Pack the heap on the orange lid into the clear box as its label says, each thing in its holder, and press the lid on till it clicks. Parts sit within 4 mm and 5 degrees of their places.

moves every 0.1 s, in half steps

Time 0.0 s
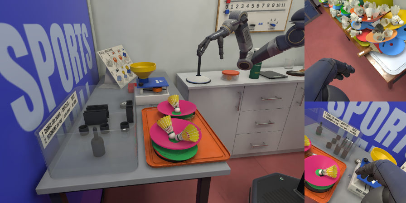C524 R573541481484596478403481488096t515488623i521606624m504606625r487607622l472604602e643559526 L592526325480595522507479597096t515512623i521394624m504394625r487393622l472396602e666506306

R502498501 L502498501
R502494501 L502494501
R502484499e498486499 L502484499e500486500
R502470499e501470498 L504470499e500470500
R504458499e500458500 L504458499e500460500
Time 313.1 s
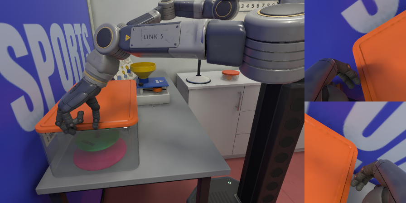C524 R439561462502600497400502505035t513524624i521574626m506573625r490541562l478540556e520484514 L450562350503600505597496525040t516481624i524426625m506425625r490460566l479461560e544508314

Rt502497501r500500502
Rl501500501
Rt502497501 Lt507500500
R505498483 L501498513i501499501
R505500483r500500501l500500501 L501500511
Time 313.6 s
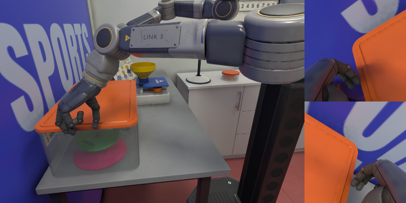C524 R439561462502600497400502505036t513523624i521574626m506574625r490541564l479540557e520484514 L450562350503600505597496525040t516481624i524426626m506425625r490460566l479461560e543508314

R507504483 L501504511
R506506485t502497500 L502506509
R504506485 L504506509
R504506485 L504506509t507500501
R506506487 L502506509i501500499
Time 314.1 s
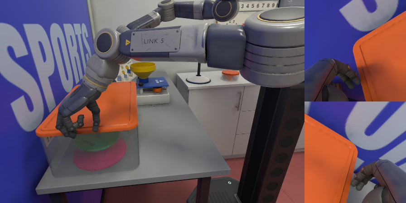C524 R439564462502600496400502505038t513522624i521575626m506574625r490541565l479540558e520485514 L450564349503600505597496525040t516481624i524425626m506425625r490460566l479461560e544509314

R505504491 L502506509
R502502499498498499500 L503506503t506500500
R502502507 L504504495t506501500i501500500
R501500517e506500508 L503502488
R500498523e506496508 L504500485t503501500
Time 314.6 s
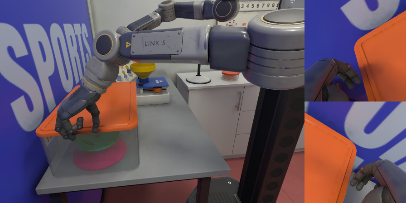C524 R439564464502600496400503504038t515520624i523574626m506574625r490541565l479540558e520486515 L450565347503600506597495524041t521481625i525425625m506425625r490460566l479461560e545510313

R501496517t500499500i501500500m500501500r500500502l500500501 L506498487t500501500i499500500
R502496507 Lt495500500
Lt494499500
Rl500499501
R502492499t501504500i500495500m500496500 L502494499
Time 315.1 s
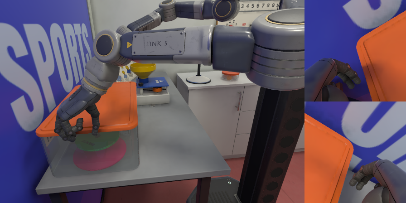C524 R439564466502600496400502504039t515520624i524574626m506574625r490541566l478539560e521485516 L451565346503600506597496524040t516481625i524425625m506425625r490460566l479461560e546510312

R504468493501500502500t501511500i500487500m500488500 L513472489501502498500t499500500e505484489
R506444479502500507500t500511500i500488500m500488500 L531450480504508499500e522478473
R513450441506500514500t500509500m500495500 L561448470511520499500e556490456
R519472404510500522500t500503500m500496500 L589460465516532501500e586506448
R522490386511496528500t500502500 L597470465519542507500
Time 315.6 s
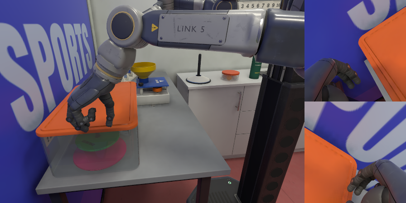C524 R441554451489599501401489503015t515532624i524561626m506562626r490541566l478539560e518479511 L466554340505599514600495505040t515480625i524425625m506425625r490460566l479461560e559507303

R520498381507494533500i499497499m500497499r500500499e462518435 L598474470521548514500
R521502383502490536500t501509497i499494498m500495498r500500497l501501498e465530434 L594476477518550524500
R524498386498486537500t500501500i500501500m500499500r500499500l501500500e471534435 L590476482512548532500
R528490389495486532500i500503501m500501501e476536439 L593474487506544537500
R530486396494486527500l500500501e480534440 L599470489501540542500
